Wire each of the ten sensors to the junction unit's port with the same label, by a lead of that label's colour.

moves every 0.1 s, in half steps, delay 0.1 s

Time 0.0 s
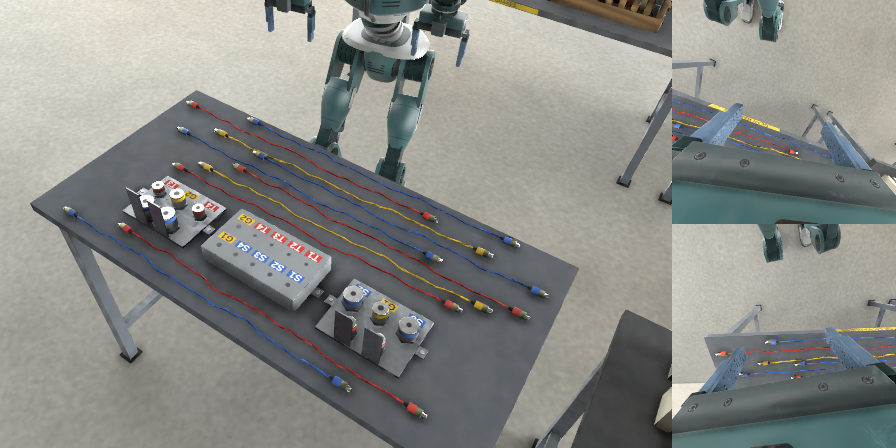C548 R472706611500600500592500461110e419662665 L567701578499600500592501461110e634641611

hold
B502501499
B508504498
B516509496
B525513494
B533517491
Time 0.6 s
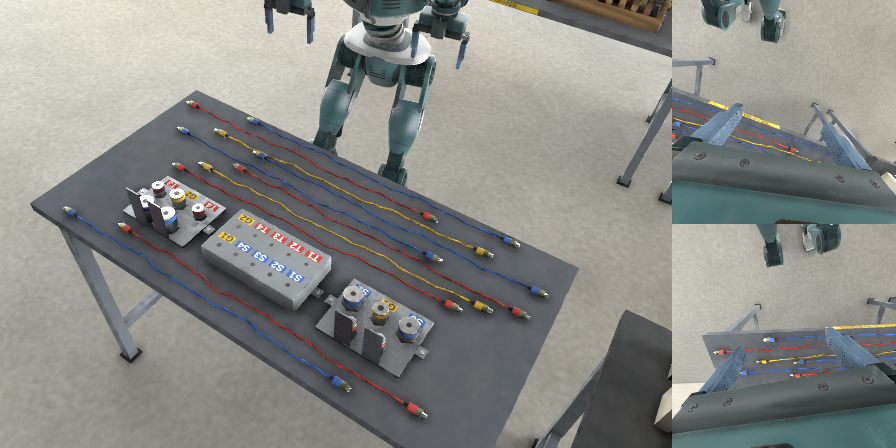C548 R471706607500600500592500460110e420662662 L567701573499600500592501460110e634641607

B541521489
B547524487
B552526486
B556529485
B560531484
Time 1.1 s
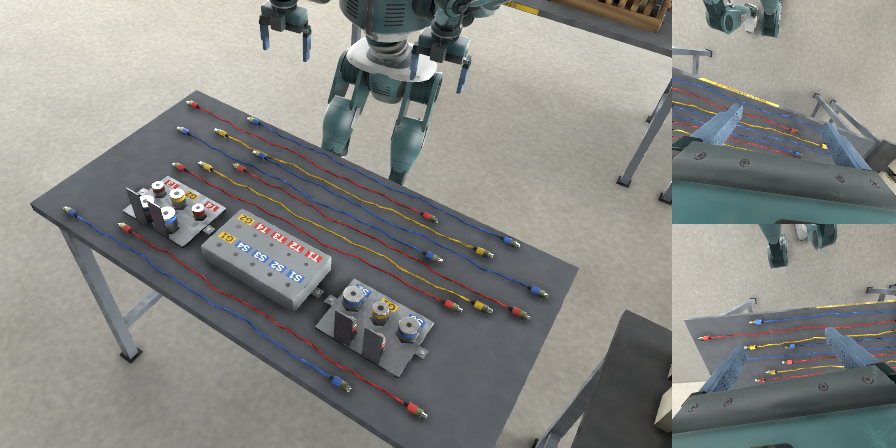C548 R469706584500600500590500456110e420662643 L563701546499600500590501456110e632641579

B563532483
B565532483
B564533483
B564533483
B561531483
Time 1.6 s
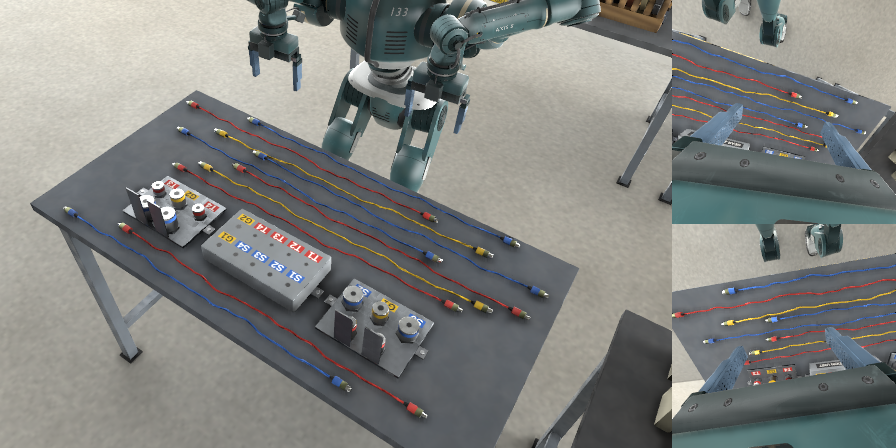C548 R465706552500600500587500451110e419662614 L556701507499600500587501451110e627641537

B558529484
B554527486
B549525487
B542522489
B535519490
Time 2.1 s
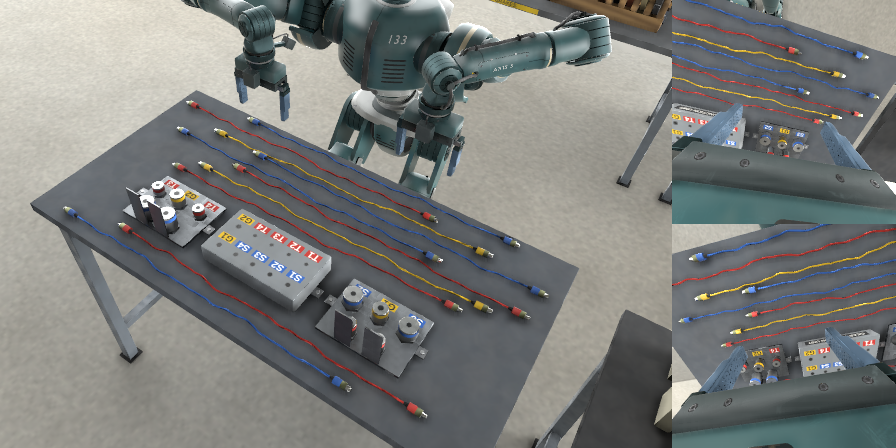C548 R459706524500600501584500446110e417662587 L548701475499600500584501446110e620641499

B528515492
B520510495
B512506497
hold
hold
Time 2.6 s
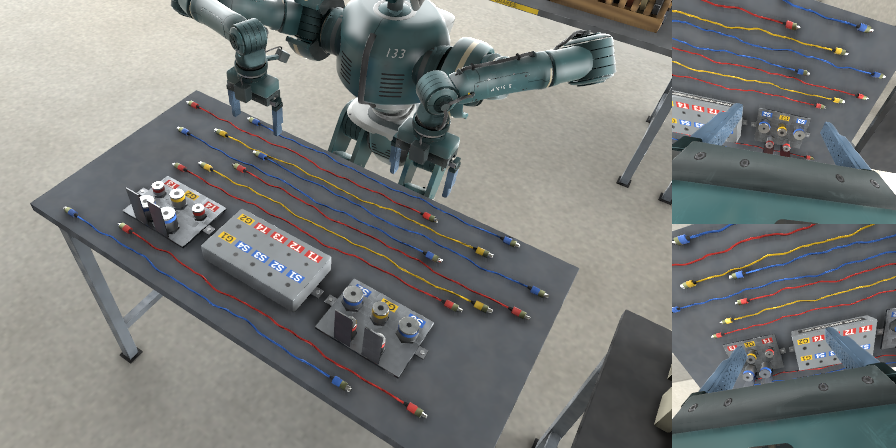C548 R456706513500600500583500444110e415662575 L544701462499600500583501445110e616641482

hold
hold
hold
R506504498500502487493 L499504496503506510493
R512508497500506471486 L496508495504512522486
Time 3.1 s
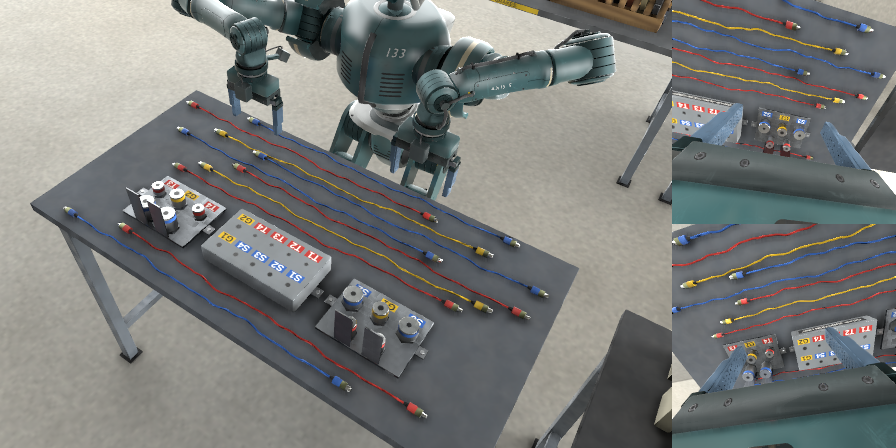C548 R457706513501600500583500444110e416662576 L544701462499600500583501444110e616641482

R517510493498514451500 L495514489505518538500
R519508486495520435491 L491518484507524550479
R516502476492528423500 L489520483504528561500
R508496464488538418493e479568554 L486518481497528568479
R494492452487548420500e484564553 L482516482490526572500
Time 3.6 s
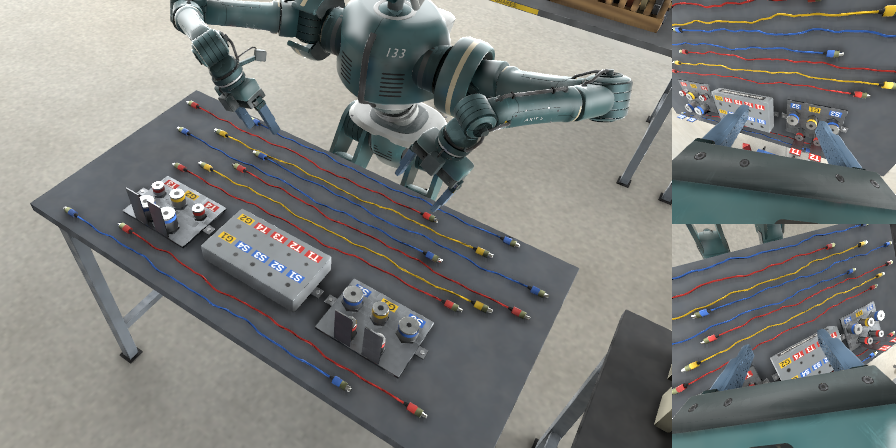C548 R461708509551586491560457432085e410674583 L542705458459591508562535430090e632661481

R483492444487554429493e490556551 L482514482484524572490
R475498437491560434500 L480514483479520569500
R469506432496564439493 L478514483474514566493
R464510429502568443500 L470514484466512562500e508608541
R464516429504568444493 L466518483461512558493e498590534
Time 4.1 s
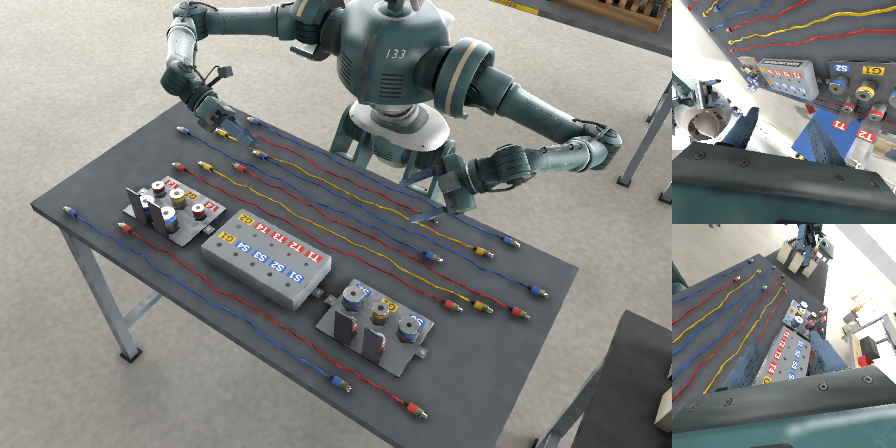C548 R455707493576542450485436424069e408689595 L536708454414551507520546414068e643699489

R467518433507566446500 L458524477452514543500e484564509
R470520434509566445493 L450532473446518531494e470552484
R475516443510560449500 L447532470446524514500e461526460
R479512452509554452500 L453530468448526501500e448528451
R481506456507552454493 L455524468448528488493e430540448
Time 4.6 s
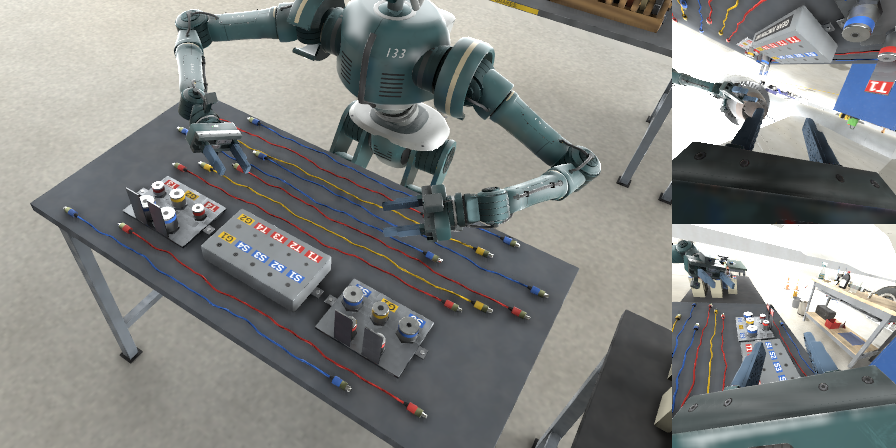C548 R447711477550516415422465448054e408696598 L524715447404526507494508400055e638715488

R479506456507554452500 L450524467451530481500e411546441
R475502457509556452493 L445518462451532475493e403522433
R467504460510560451500 L440514461449534469500
R457502461513564454496 L438508460449534463495
R445506464521568458500 L436504461450534457500
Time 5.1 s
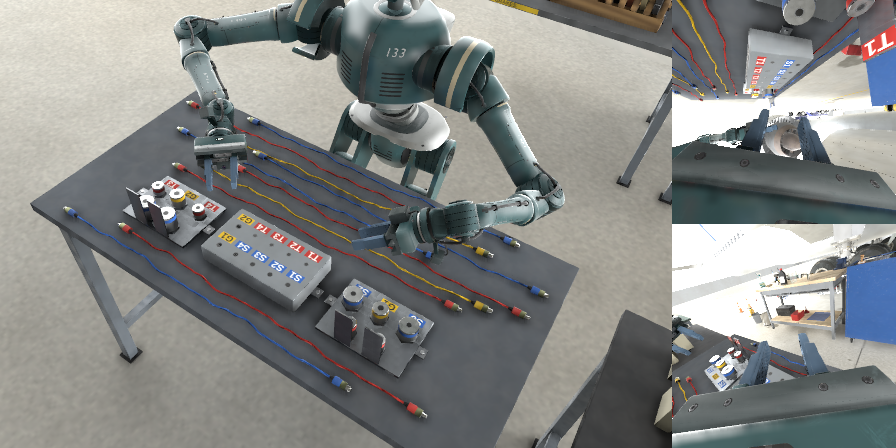C548 R441713466508511401401508493037e409697591 L510720438415550517463468413037e615722472

R434510467529570464500 L436498461450532452500
R426514474538570472500 L440492461449528448500
R423518481547568476500 L445494462449526446500
R426522489551566476500 L451498462450524444500
R434530497552564472500 L456506463449522442500
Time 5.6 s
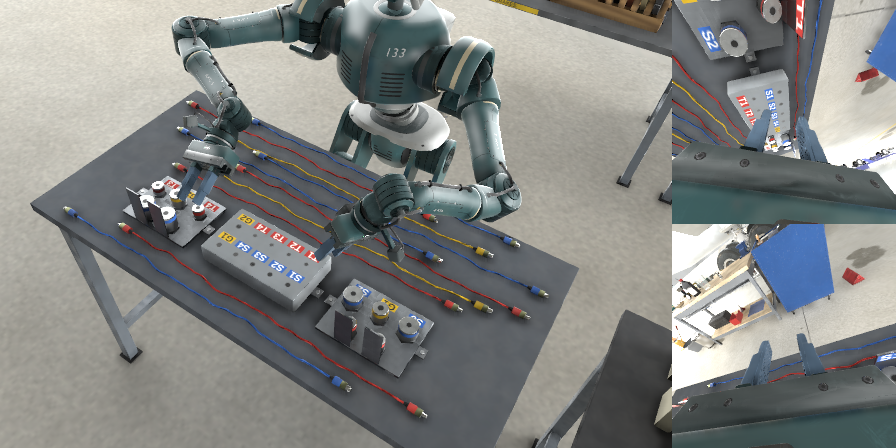C548 R423716458458545421421525557036e412686571 L494720429451587505426461445036e584708458

R445540506552562466500 L460518464449522440500
R462550513549560462500 L466532462451522441500
R482556518545554462500 L470544461455522447500
R496560516537546464500 L473552460461520453500
R500558508527534473500 L477552463473516464500
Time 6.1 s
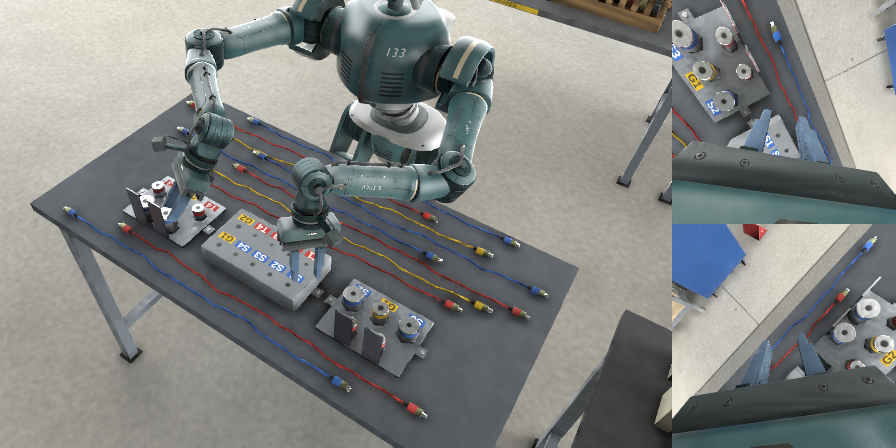C548 R413728460451584476467508594036e424682549 L485727419497595469404489474036e558695458

R499560498518522482500 L480556468483512478500
R492568488 L484568475491506492500
R489576483 L488580481
R487582485500500500500 L489584484
R491574490 L493576490
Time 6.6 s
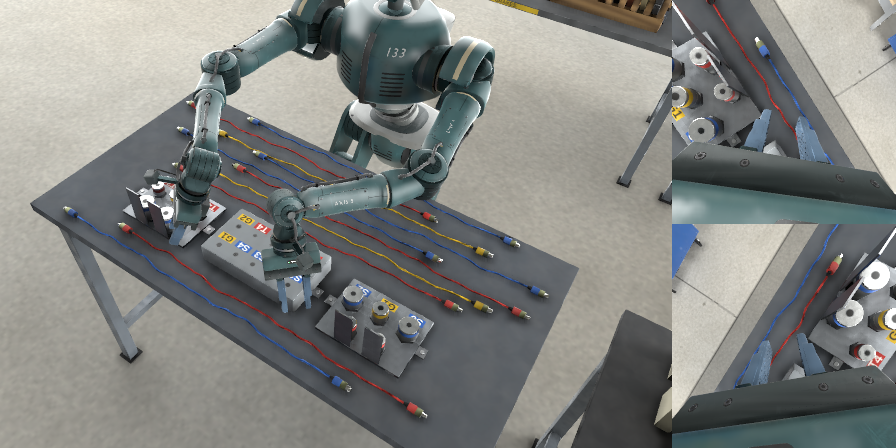C548 R411746458459591492481500598036e434690539 L481744411508591458402500481036e546698464

R496558495 L495560497
R497538497 L498540501
R498520499 L500522500
R500508500
hold
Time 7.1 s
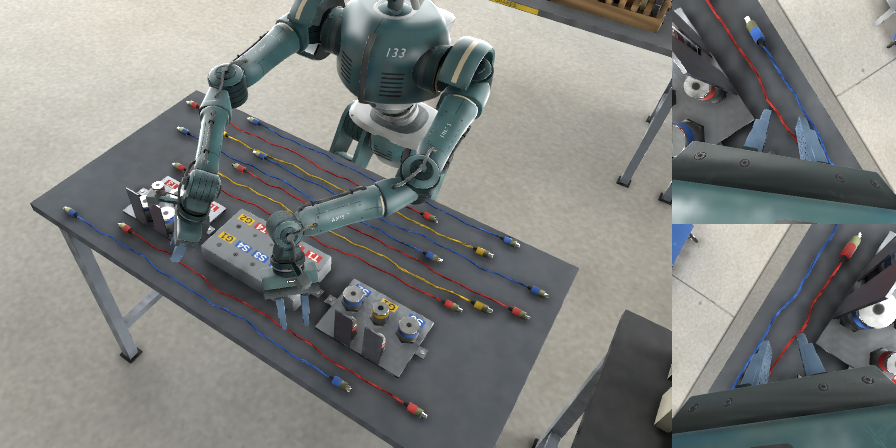C548 R410757457459591492481500598036e438697536 L480756410508591458402500481036e543704466

hold
hold
R500510500
R500520500
R501534502
R501540502
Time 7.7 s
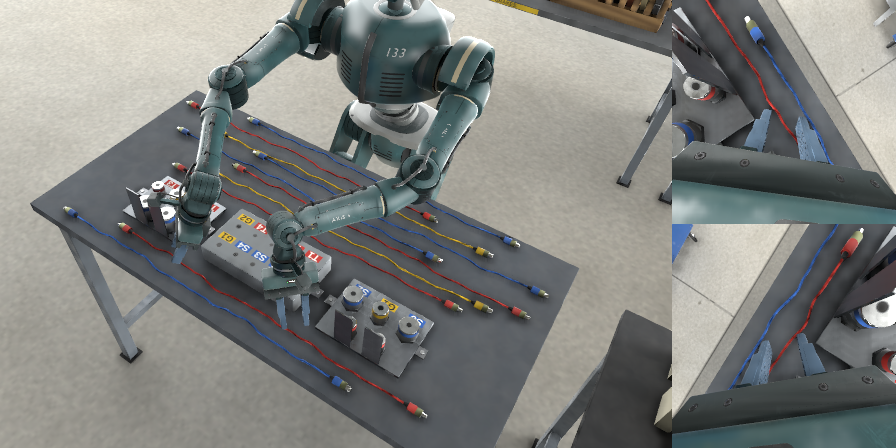C548 R411759457459591492481500598036e438699536 L480756410508591458402500481036e543704466

R500540500
R502532499
R502524499
R500516500
R498514501
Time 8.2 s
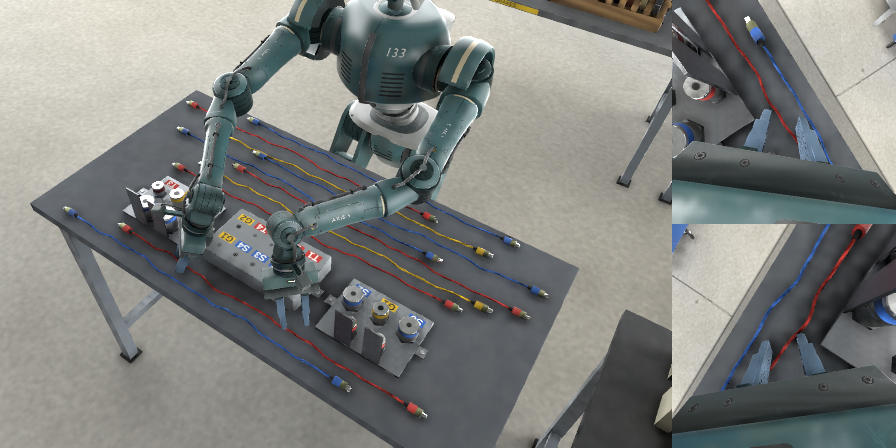C548 R411767458458591492481500598036e440703536 L480756410508591458402500481036e543704466

R498514501502500499464
hold
hold
hold
hold
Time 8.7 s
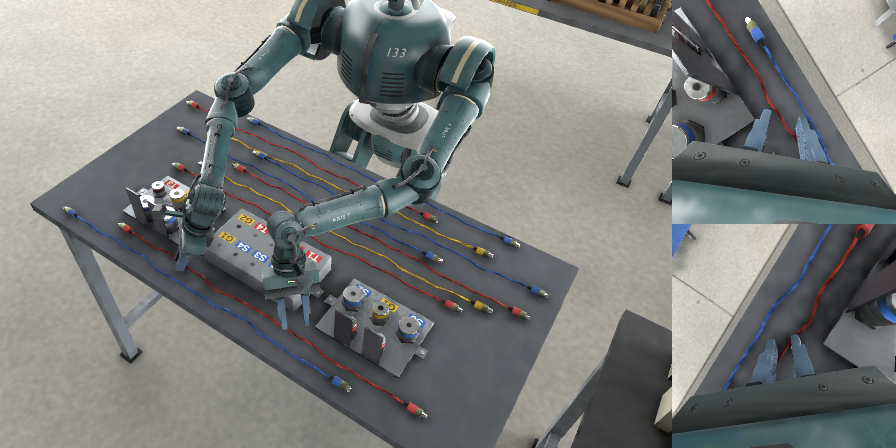C548 R411767457458590491481501598016e441703535 L480756410508591458402499481036e543704466

hold
hold
hold
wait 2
R493504506
R490490509
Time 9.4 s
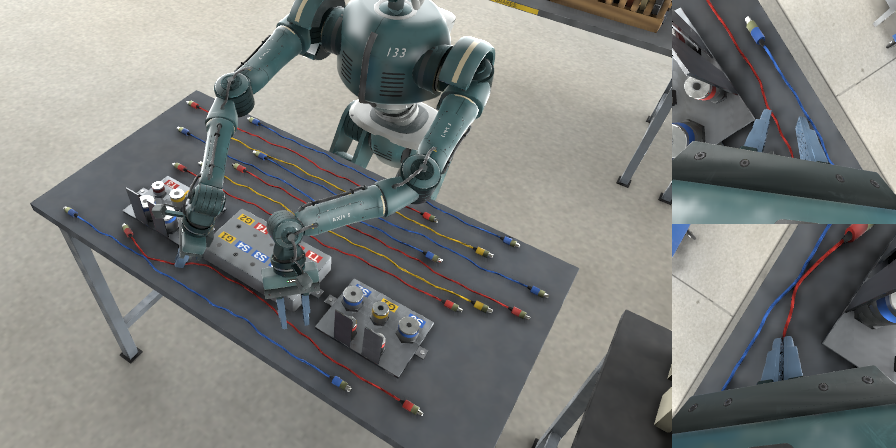C548 R411767457458591491481501598003e441703535 L480756410508591458402499481036e543704466

R483464513501502502500
R479436513499502504500e468460518
R477422513
R474422516499502502500
R463430522499504502500
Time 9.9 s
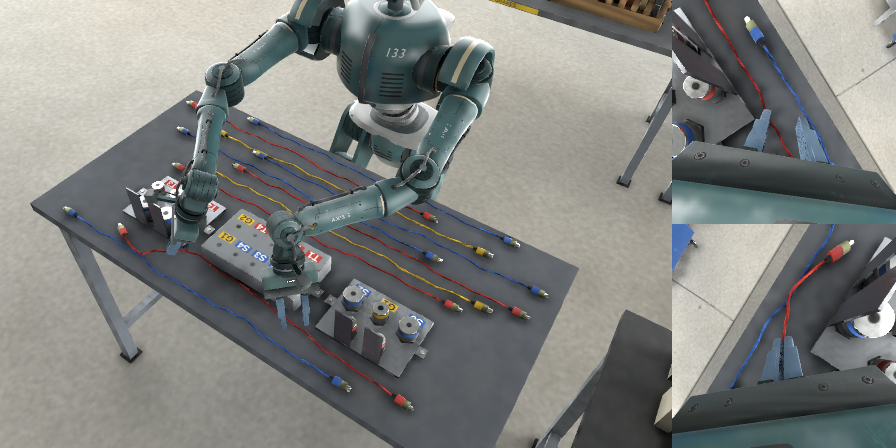C548 R407757460456590492482500598003e435696539 L480756410508591458402500481036e543704466

R452440527
R439448535501504502500
R432456539501506502500
R425460543501508502500
R425462543500506500500
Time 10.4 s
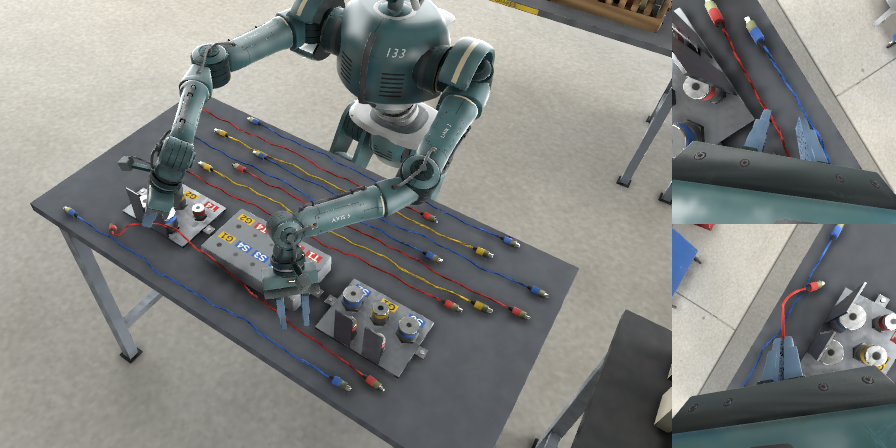C548 R394741467454589493485500599003e427689546 L480756410508591458402500481036e543704466

R425460543500506500500
R425460543501506502500e483478528
R429462542501506502500e487476519
R436464538501506502500
R452474529
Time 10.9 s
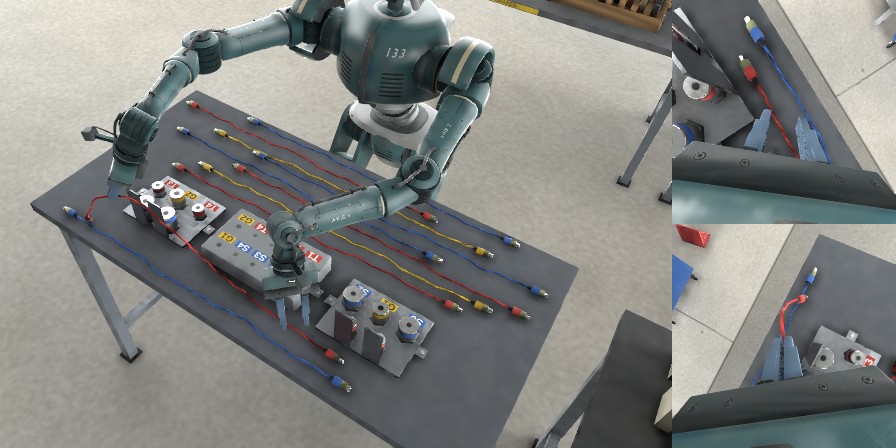C548 R374731478454589496491500600003e422684553 L480756410508591458402500481036e543705466

R470484517
R485492506
R492496502
hold
hold
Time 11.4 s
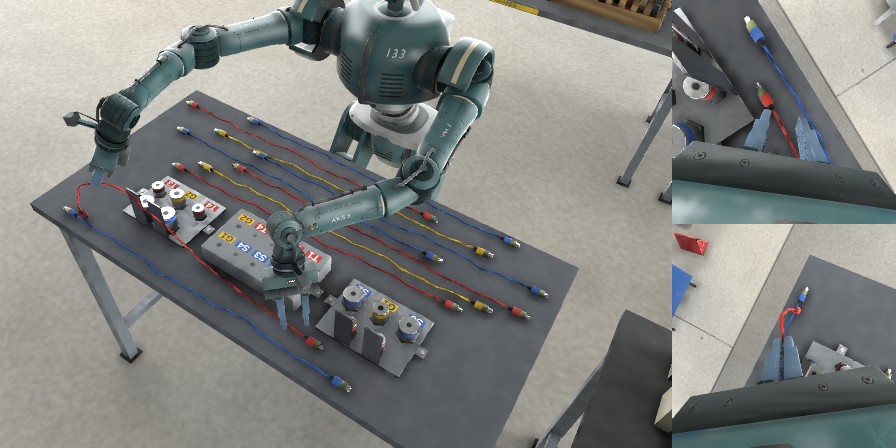C548 R366727483453588497492499600003e421683554 L480756410508591458402500481036e543705466

hold
L499510502
L499522502
L498536501
L498542501
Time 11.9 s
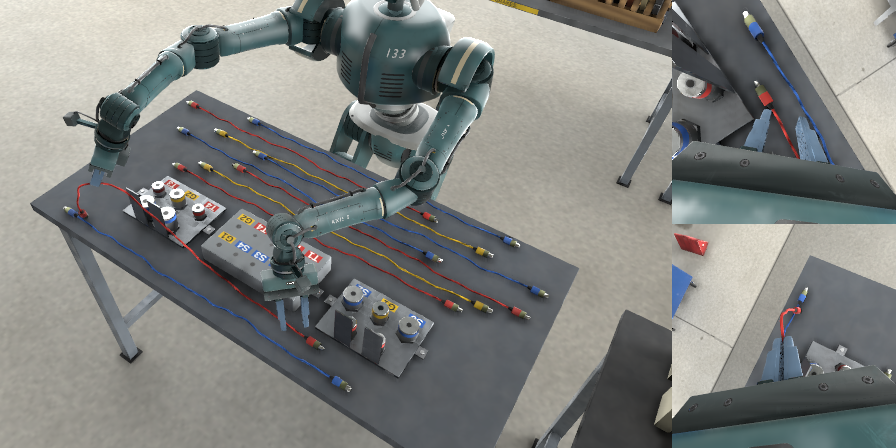C548 R366727483453588497492499600003e421683554 L480759410508591458402499481036e543706466

L498540501
L501532502
L500524500
L500516500
R500502500 L502514499
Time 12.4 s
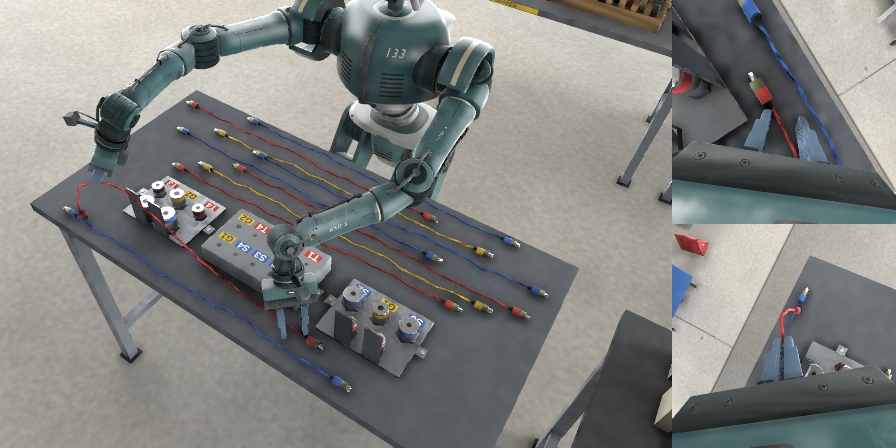C548 R367726483453588497492500600003e421683554 L479766411508590458402499481036e541709468

L502514499502502499465
Le494496502
L502514499501500498500
hold
hold
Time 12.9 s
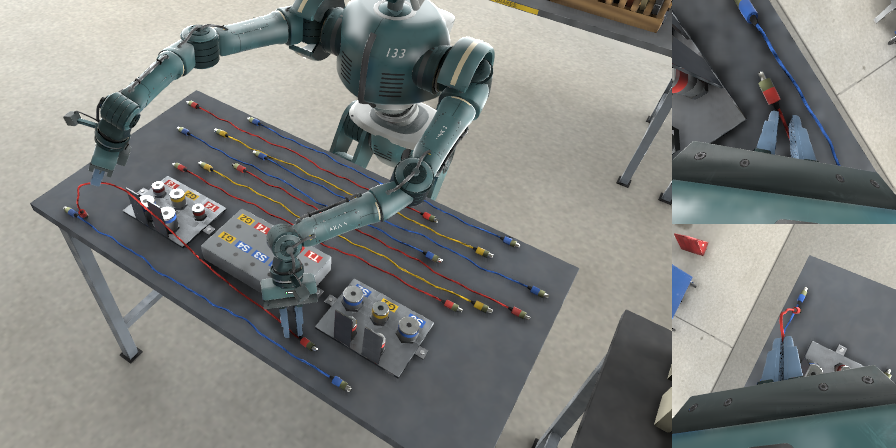C548 R366727483453588497493500600003e421683554 L478766411507590458402499482013e541709468

hold
hold
hold
hold
hold
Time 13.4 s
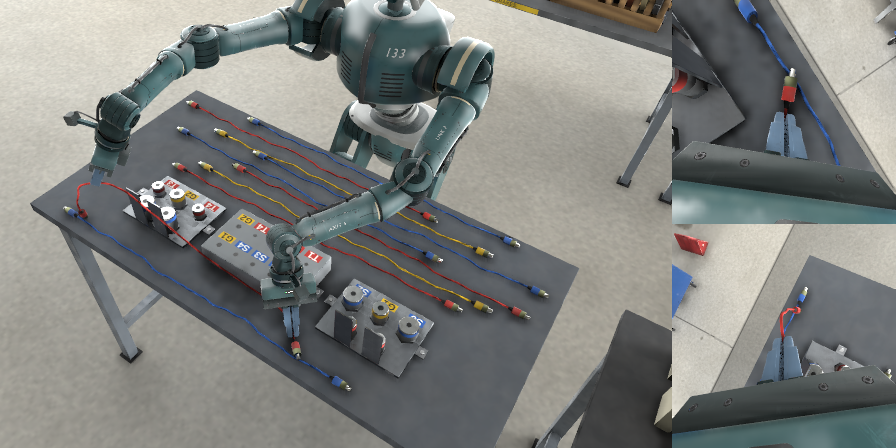C548 R367727483453588497493500600003e421683554 L478766411507590458402499482003e541709469

R497498503500498500500 L506502500501500498500
R492494509500494500500 L502486501501502498500
R484488517500488500500 L497456505498506499500e514476485
R479482527500480500500 L488422510496512499500
R473476537498476499500 L484400515494516500500
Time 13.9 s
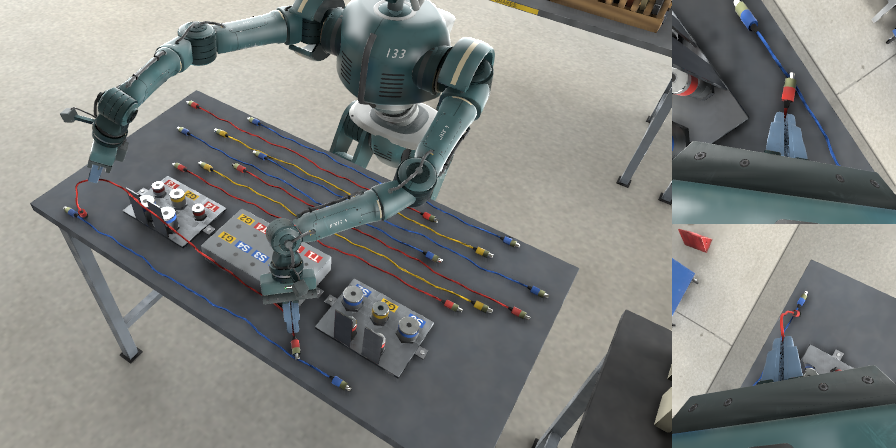C548 R364725485453588494486499599003e419682557 L478760411507590456401500485003e543707467

R468476541498472499500 L479388519494518500500
R463476544498472501500 L469382524494522500500
R462480547499472502500 L462386532496526499500
R458482548499476504500 L452392541496532499500
R457484550500478506500 L446398550498536501500
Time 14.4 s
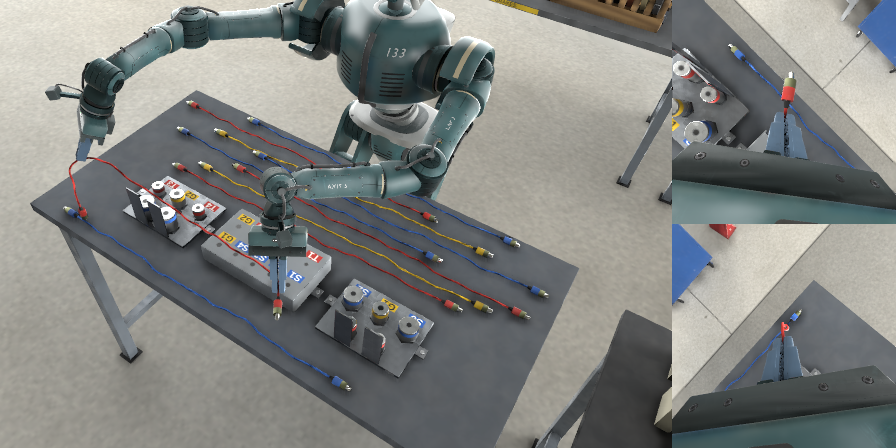C548 R355719497456588482463501593003e412681573 L471731418497587452400500505003e545695464

R459488552497480505500 L445408554498536501500
R468492555497480505500 L447418560498538501500
R487502562497482505500 L458442571498538501500
R510512568497482505500 L470468582500536500500
R536524579499482502500 L486502594500534500500e518508490
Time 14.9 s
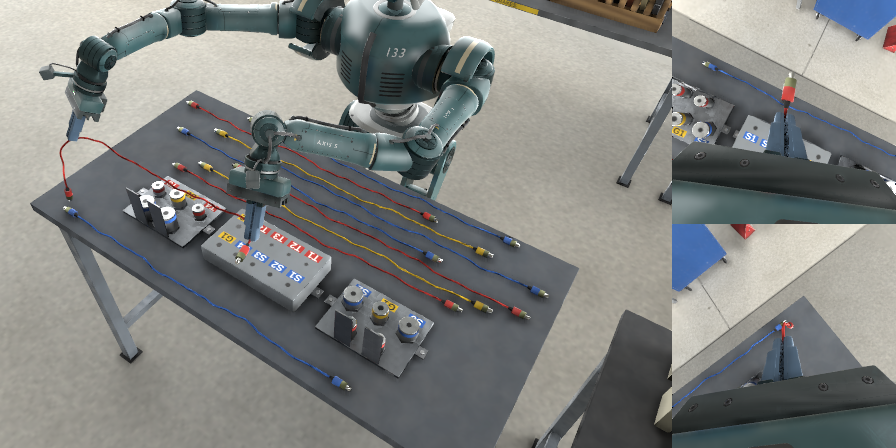C548 R349718513455585471446500584003e408683595 L458711437480586454409500541003e541686465

R556532583500482500500e509514621 L495526604502532499500
R569540586500482500500e519512620 L504546603502530499500
R575546584498484501500e529510619 L502556598502528501500
R576560580498486501500 L497570580502524499500
R576566573498488501500 L490574564500520500500
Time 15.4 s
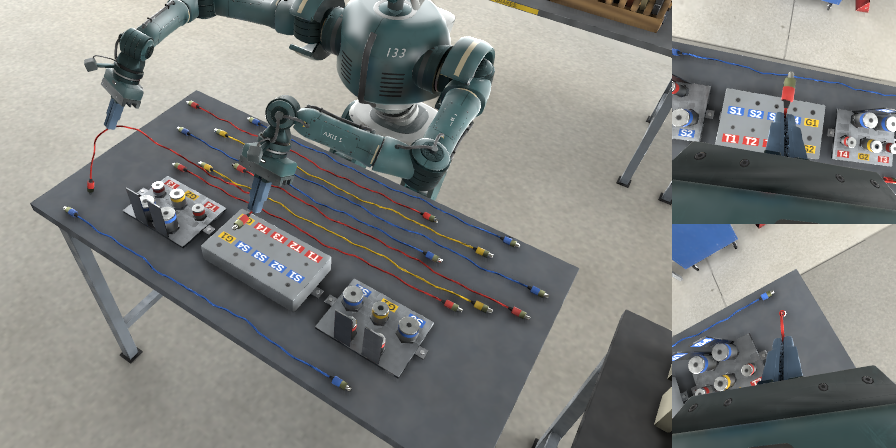C548 R364727533458583464435500576003e412686621 L458721460469586461421500562003e545691463

R574576568498490501500 L485584546500516500500
R570576559498492501500 L482586530500514500500
R563574552498492501500 L486580523500510500500
R558568547498492501500 L494570521500508500500
R550558541499492502500 L504558520
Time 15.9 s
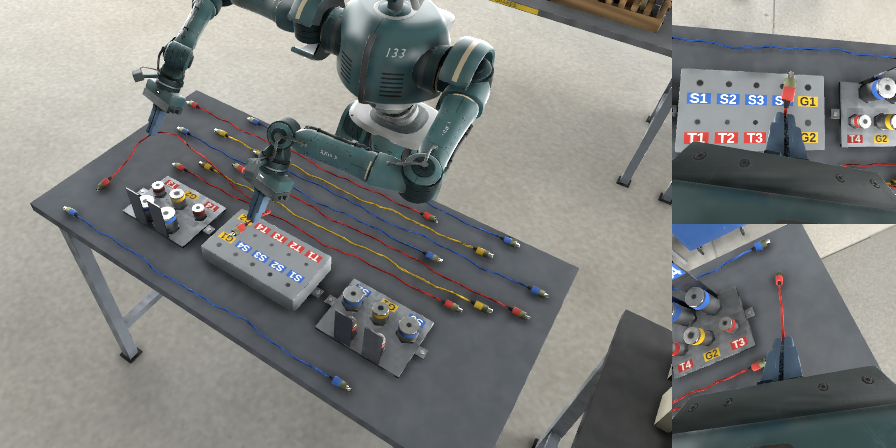C548 R382746549460582459428500570003e422688642 L454742470465587464429500571003e544702465

R542550536499494502500e524498532 L510546518
R533542528500494500500e520500525 L513534515
R526532524e514500519 L512526513
R518522518500496500500 L509520510
R511514509498498501524 L506512507500500500523
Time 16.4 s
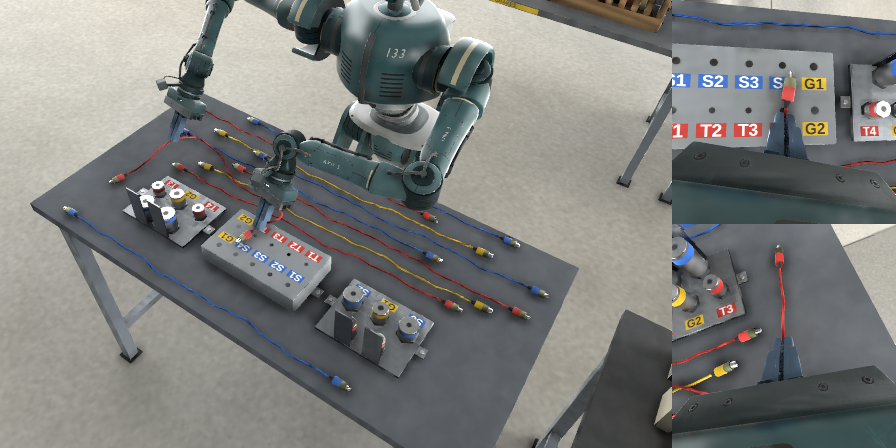C548 R391757557461581457425500566003e429687650 L456752474464587465430500572003e546708466

R506508505
L500502500
hold
hold
hold
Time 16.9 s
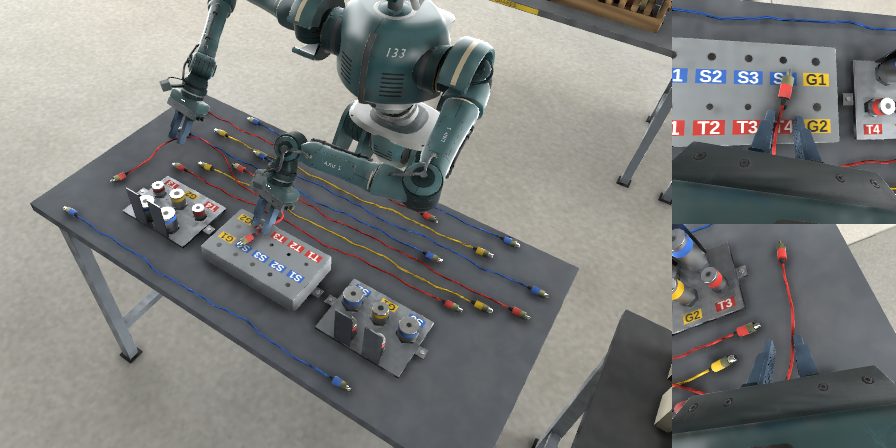C548 R392758558461581456425500566027e430687651 L457753474464587465430500572026e546709466

R500500500
hold
hold
hold
hold
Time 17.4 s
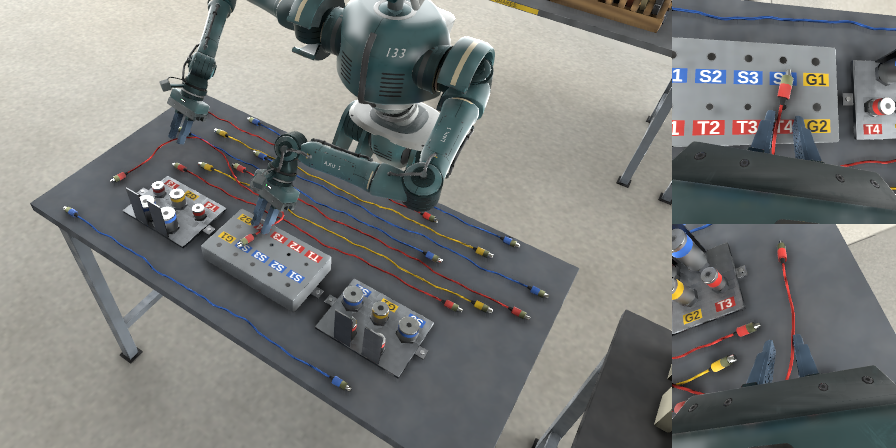C548 R392758558461581456425500566027e430687651 L457753474464587465430500572026e546709466

R500486492500502500500 L501486496500498500500
R499468482502504499500 L500468487500494500500
R500446465502508499500 L503446474500488500500
R503434447501512498510 L508436462502482499510
R514438427501516498500 L516442447502476499500
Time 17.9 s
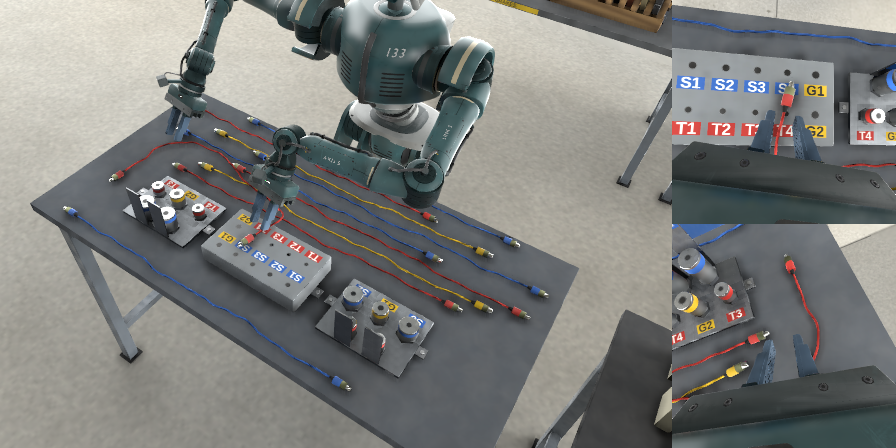C548 R392750553460581458427500569027e428687649 L457745471466587463426500567026e546706465

R525450409503518497500 L524458434502472499500
R534462396503520497500 L530474426500470500500
R536468391503520497500 L535482423500470500500
R538472390503520497500e448496359 L537486422499470498500
R540472390501520498500e462490353 L537486422501470498500
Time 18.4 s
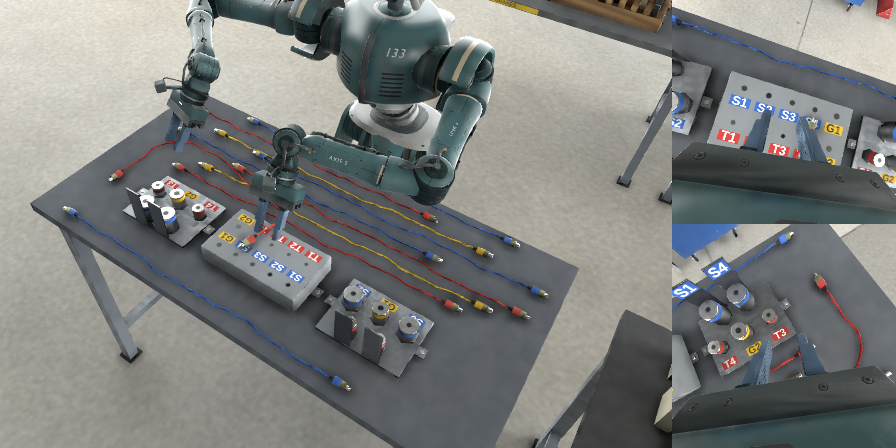C548 R400739528456584467440500580037e413689624 L464736453477587457412500547036e550701462

R538474390501520498500e479490354 L533488423502470499500
R534480390503520495500e495492356 L533490421500470500500
R526488386503520495500e507494356 L527496423500468500500
R518498384501520496500e519496367 L523504424500468500500
R509508383501520496500 L518510426500470500500
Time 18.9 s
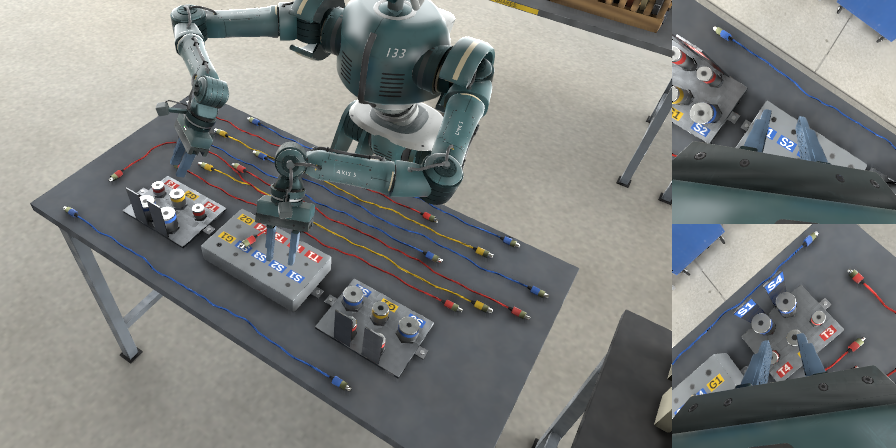C548 R408734499454586478456500590037e409687586 L473734433490588453402500520036e553698460

R504514382501520498500 L515512425500470500500
R503516382501520498500 L513514425500470500500
R501518385499518498500 L513516425499470498500
R498530394499516498500 L509528433498474499500
R495548407499514498500 L503544439494478500500
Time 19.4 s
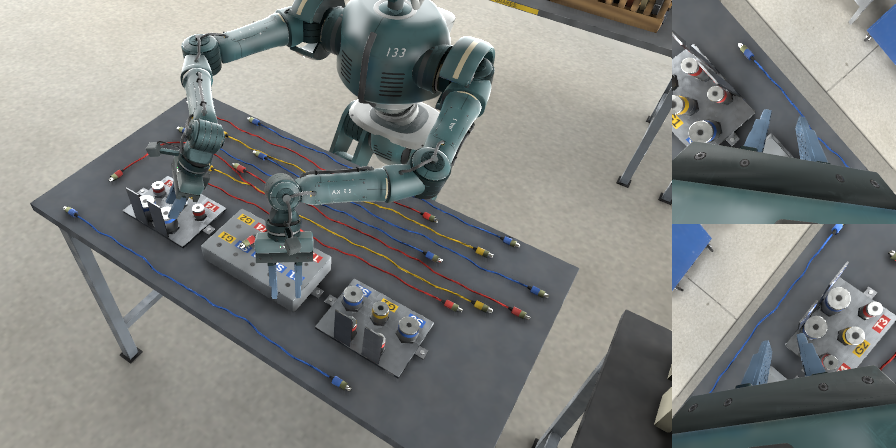C548 R409737469454588488473500596037e421688553 L476737414503588453400500493036e547697463

R490572430499510498500 L493566448489484499500
R485584450500506500500 L488576460487488498500
R483572470 L488564474489494497500
R489548483498502501500 L491542484491498498500
R493524492 L494522493
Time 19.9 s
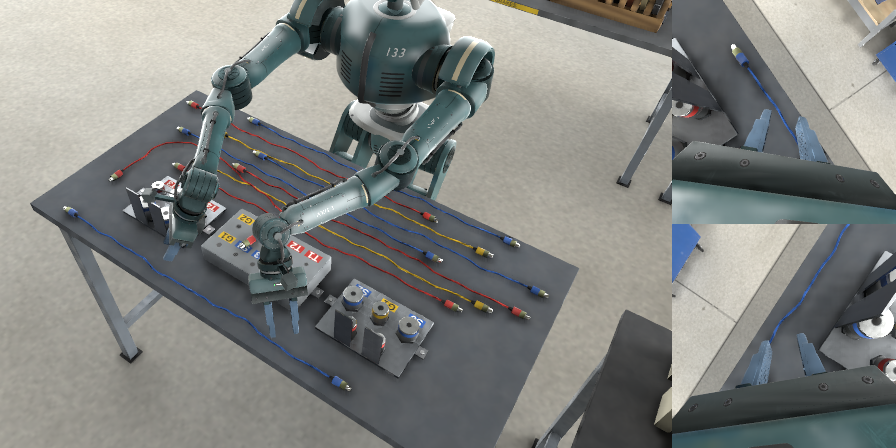C548 R407754455455589492481499598037e440697534 L475753402510584447402500481036e532700472

hold
R498502499 L498502499
hold
hold
hold
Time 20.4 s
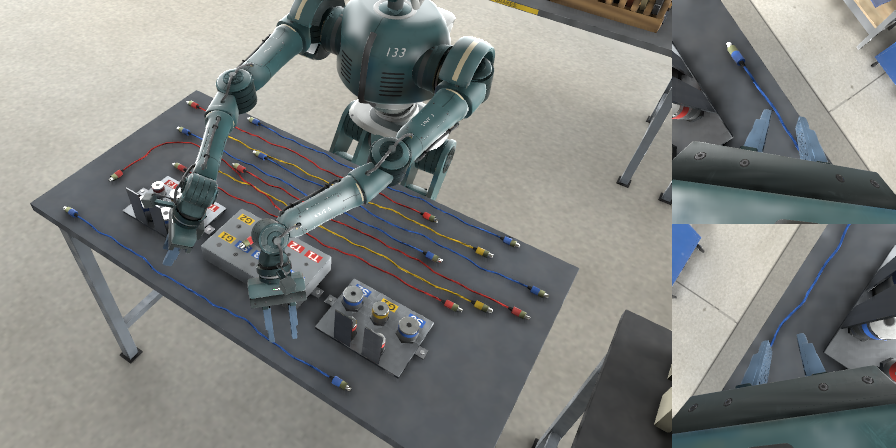C548 R407756454454589491481500598037e443698532 L474755402510583446402500481036e529701476

L499508498498502501506
L497520497496506499500
L496532493496510499500
L493540492494512500500
L496540495496510499500
L498532499498506499500
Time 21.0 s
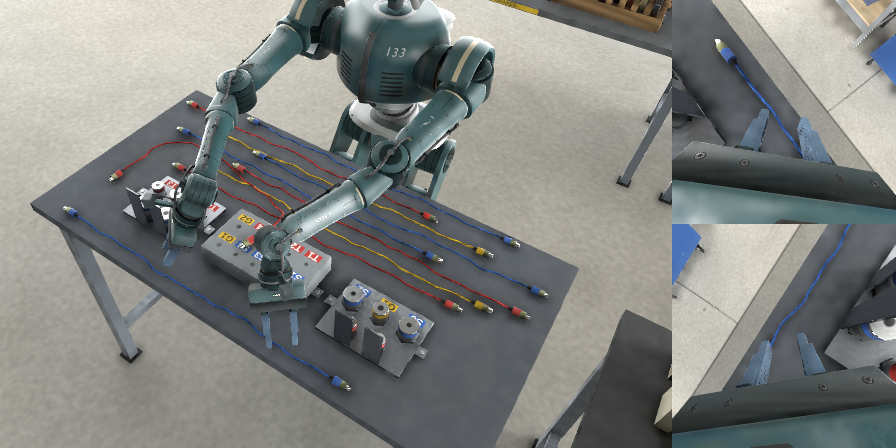C548 R407756454454589491481500598037e443698533 L473761400507581442401500487042e529704477

L498522501
L499516502e495504510
L501508502e503506497
hold
hold
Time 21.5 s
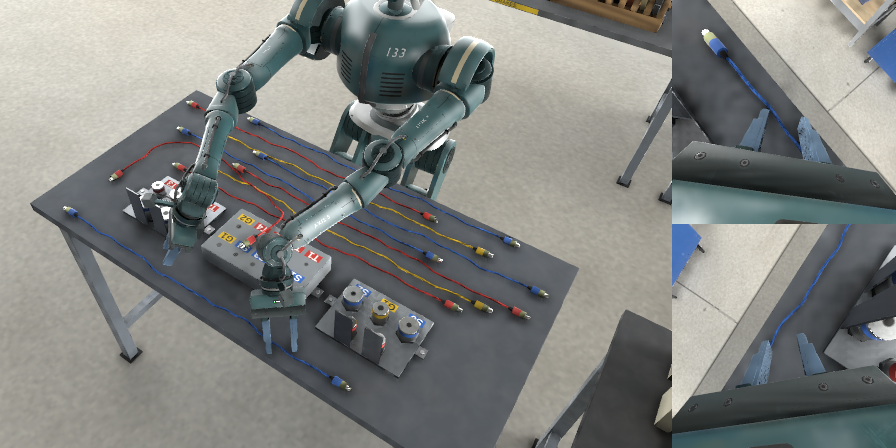C548 R407756454454589491481500598037e443699533 L473766400506581441401500490042e527706479

L500508500500500500460
L500508500500500500460
L504508501502500499462
hold
hold
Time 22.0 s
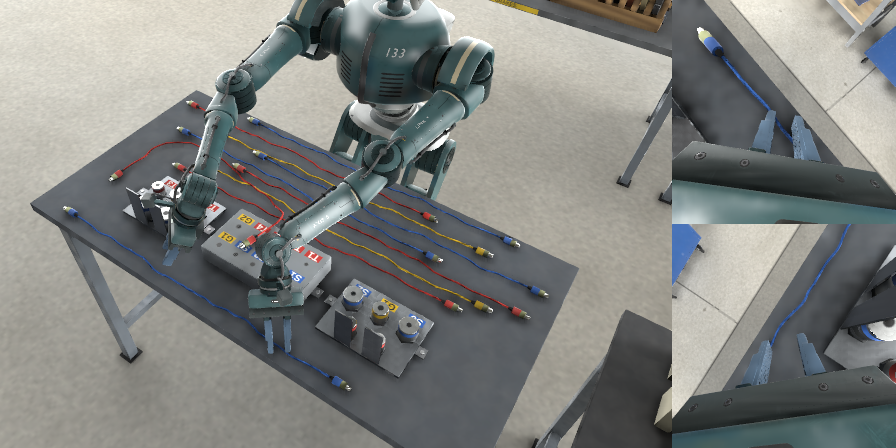C548 R406756454455589491481500598037e443699533 L472766400505580440400499491020e527706479

hold
hold
L510506499501498498500
hold
hold
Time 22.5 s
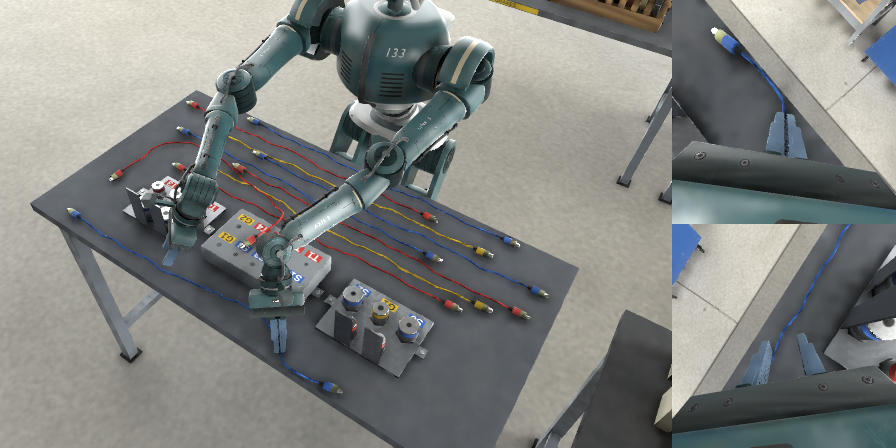C548 R407756454454589491481500598037e443699533 L472766400505580441400499491003e528707478

hold
L512498497504496499500
L521484494508494500500
L531462493513492500500
L539444492515488502500
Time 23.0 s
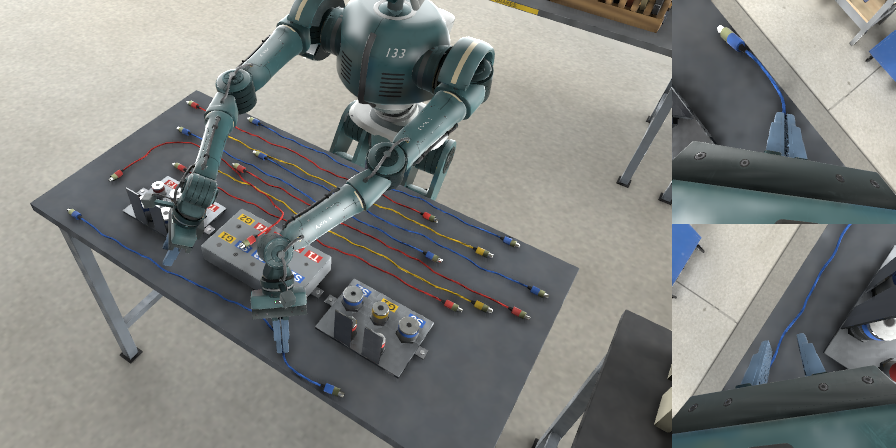C548 R407756454455589491481500598037e443699533 L474765400506582443401500488002e529706477

L547438490518488503500
L556440483515488502500
L567450472511490501500
L575460463504492501500
L579470458502494499500
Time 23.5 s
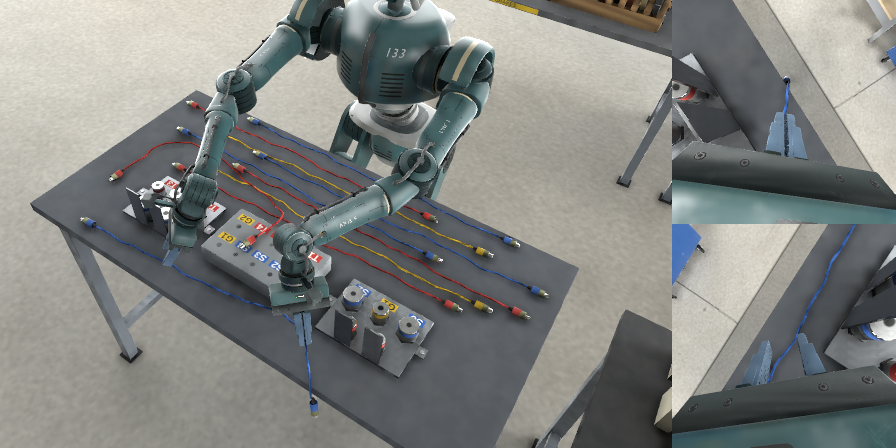C548 R407756454454589491481500598037e443698533 L487750396510589454402500479002e543700465

L582472455500494500500
L582472455500494500500
L582470453498494501500
L582470453498494499500
L582472455499494498500
